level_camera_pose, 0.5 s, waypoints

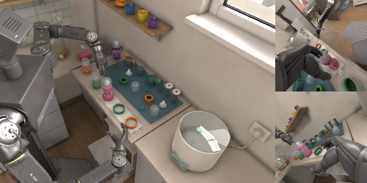R -70 938 629, -60 14 78, 79 0 61, 76, tips 13 -5 104, 18 84 106, 3 84 106, -10 84 102, -23 82 89. L -186 838 977, 0 100 0, -48 0 88, 60, tips 13 -3 105, 20 -75 106, 5 -76 105, -8 -33 55, -18 -33 50. Base. Camera 1028, 4 72 69, 100 -5 0
R483735407440514578579500561076t500500500i500500500m500500500r500500500l500500500 L454709494500600500452500588060t500500500i500500500m500500500r500500500l500500500 B500500500

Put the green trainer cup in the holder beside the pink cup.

R483735407440514579579500561076t500499500l500501500 L443724507499600500454499589060
